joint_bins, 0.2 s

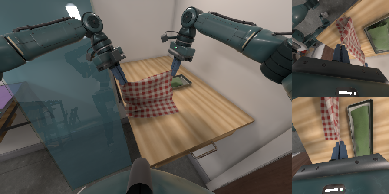R joints 100 24 -90 58 108 -96 -73, 575 -146 984, -9 19 -98, 94 33 -2, 2. L joints 100 28 -90 73 125 -89 104, 500 75 992, -25 -41 -88, 84 -54 1, 3. Torso joints 316. Base. Head -2 42. Camera 113 -3 1251, 74 -3 -67, -4 -100 0

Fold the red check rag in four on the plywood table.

123 117 127 108 125 130 118 7 124 125 127 118 122 129 117 14 128 128 128 128 128 128
